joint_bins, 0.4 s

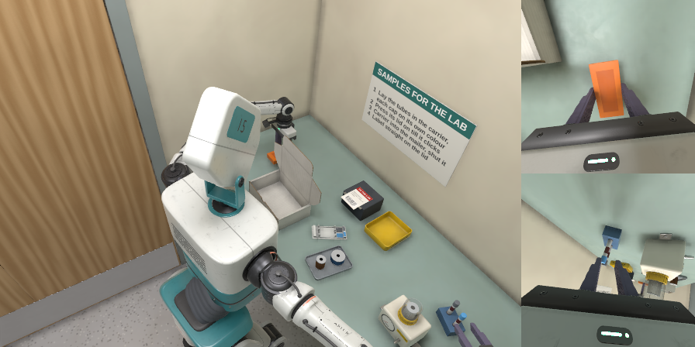R joints 94 88 -112 46 -17 80 68, 439 -620 115, 63 57 -52, -74 64 -20, 32. L joints 101 32 -121 52 113 -77 4, 609 332 43, 0 0 -100, 18 98 0, 59. Torso joints 315. Base. Camera -288 -570 1196, 45 54 -71, 76 -65 0

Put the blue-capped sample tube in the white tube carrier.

114 143 119 159 154 86 160 64 128 128 128 128 128 128 128 96 128 128 128 128
